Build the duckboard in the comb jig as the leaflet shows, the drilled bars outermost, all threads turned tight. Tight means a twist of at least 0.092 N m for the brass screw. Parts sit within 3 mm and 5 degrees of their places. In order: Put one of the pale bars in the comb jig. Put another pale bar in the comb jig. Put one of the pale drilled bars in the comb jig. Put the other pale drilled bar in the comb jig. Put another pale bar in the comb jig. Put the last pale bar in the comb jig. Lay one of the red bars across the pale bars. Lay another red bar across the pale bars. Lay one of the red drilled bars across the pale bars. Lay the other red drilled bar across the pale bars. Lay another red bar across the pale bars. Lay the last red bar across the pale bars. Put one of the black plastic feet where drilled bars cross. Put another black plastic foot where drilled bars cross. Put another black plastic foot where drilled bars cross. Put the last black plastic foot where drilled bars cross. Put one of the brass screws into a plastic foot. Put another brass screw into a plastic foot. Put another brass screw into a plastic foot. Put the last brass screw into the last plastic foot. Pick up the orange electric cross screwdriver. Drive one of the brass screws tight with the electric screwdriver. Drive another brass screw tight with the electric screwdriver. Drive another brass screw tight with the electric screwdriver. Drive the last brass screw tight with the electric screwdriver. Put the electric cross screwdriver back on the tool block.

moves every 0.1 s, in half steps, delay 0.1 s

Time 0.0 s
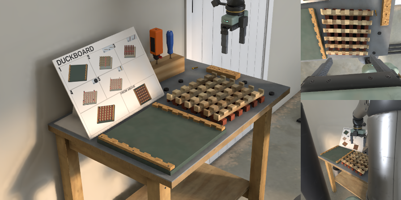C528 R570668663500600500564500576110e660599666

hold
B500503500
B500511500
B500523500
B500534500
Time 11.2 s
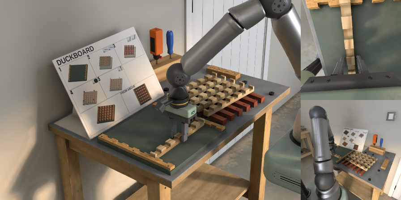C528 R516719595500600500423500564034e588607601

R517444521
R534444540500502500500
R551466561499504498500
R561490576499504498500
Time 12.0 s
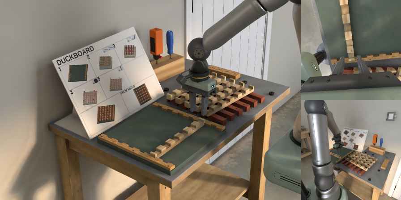C528 R538709621500600499426500568037e611598608

R567500580502504499500
R567502579502504499500
R567500579500504500500
R567500580499504498500
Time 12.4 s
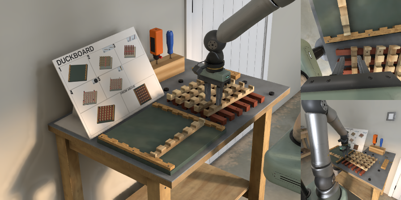C528 R553709639500600499429500570037e619596610

R565500579501504497500
R560502573502504499500
R546504555500504500500
R532506537
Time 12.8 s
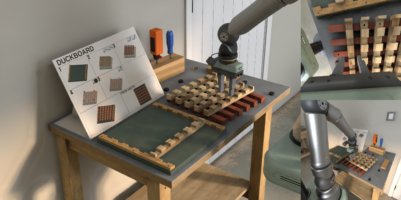C528 R565709654500600499431501572037e623596612

R514506518
R504502505502500499500
hold
hold
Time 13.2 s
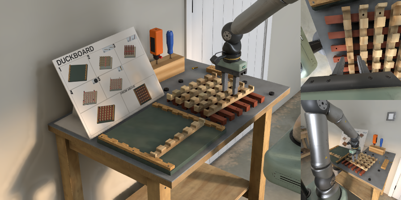C528 R567710657500600499431501572037e623596612

hold
hold
R499500498
R497500497
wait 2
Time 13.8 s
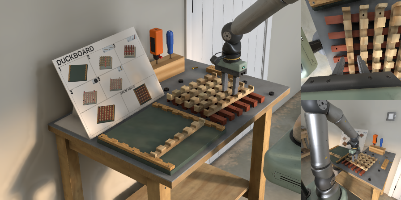C528 R567710656500600500431501572037e623596612

R500502500
R503512501
R504526500
R503534501
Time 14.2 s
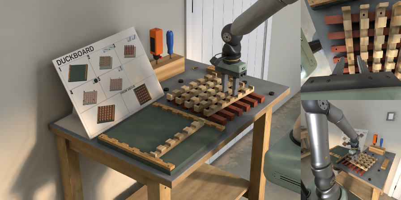C528 R567714656500600500431501572037e621596613

R503536501
R502528499
R502520499
R500510500
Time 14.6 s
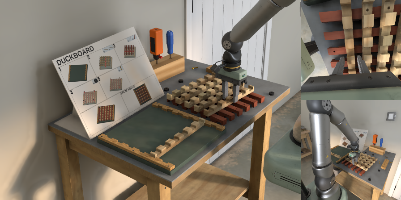C528 R568719656500600499431501572037e617597615

hold
hold
R500500500500500500464
hold
hold
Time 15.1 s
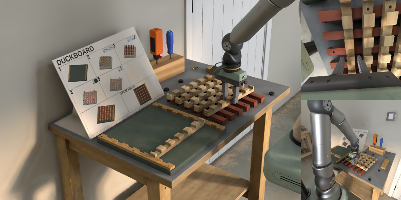C528 R568719656500600500431501572022e617597615

hold
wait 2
R500480500
R497460497
R477452481
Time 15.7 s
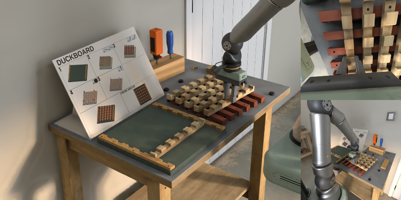C528 R568715656500600500431500572022e620597613

R452456461500498500500
R435474447500496500500
R427494437500494500500
R422502435498494501500
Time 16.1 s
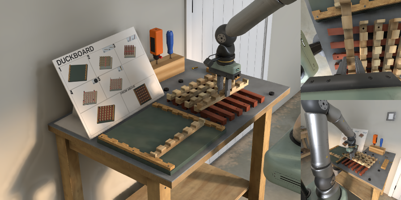C528 R554709645501600500429500570022e618597611

R422502435498496501500
R422502437500496500500
R422502435500496500500e447512487
R422502435499494503500
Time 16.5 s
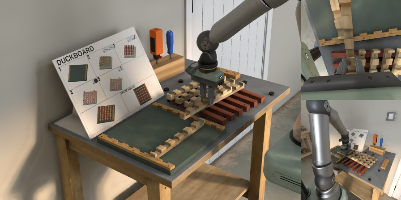C528 R539710633501600500427501568022e607599610

R422502435
R423502439500496500500
R428502441500494500500
R444502454
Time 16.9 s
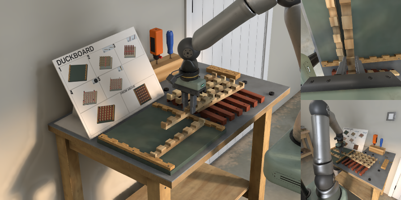C528 R522710619501600500424501565022e596603607

R463500468
R481500484
hold
hold
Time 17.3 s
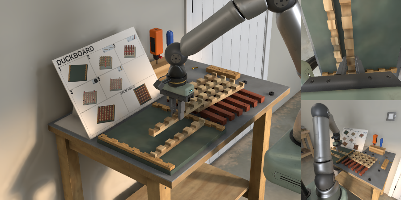C528 R515710613500600500424500565022e592605606

hold
hold
R485500485
R471504466500498500500
R462518455
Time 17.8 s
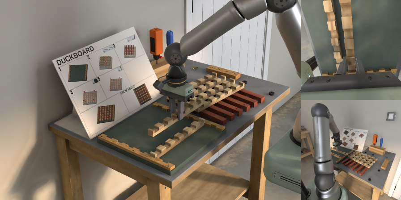C528 R513710610500600499424500565022e589606605

R462528455
R475536469
R492538490
R498532501
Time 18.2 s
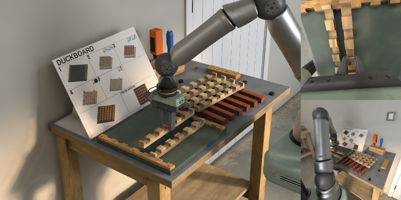C528 R506717603500600500423500564022e582610603

R500524500
R502512499
hold
R500502500
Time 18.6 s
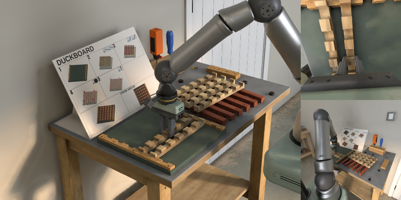C528 R506721603500600500423500564022e581611603

hold
R500502500500500500512
hold
hold
hold
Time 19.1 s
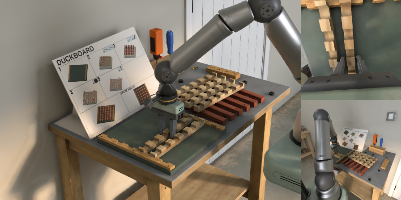C528 R506722603500600500423500564034e581611603

hold
R500498500
R500494500
R500476500
R502458504500500500503
R517444521
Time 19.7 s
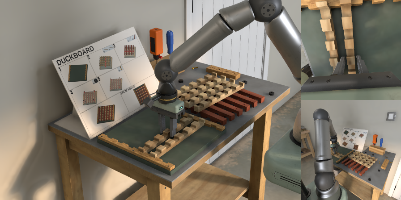C528 R507716603500600500423500564037e583609603

R534444540500502500500
R551464561500504500500
R563488574500504500500
R569500580500504500500
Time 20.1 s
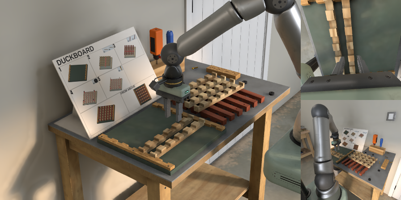C528 R517709615500600499425500566037e595603607

R569500580499504498500
R567500580499504498500
R567500580500504500500
R569500580502504499500
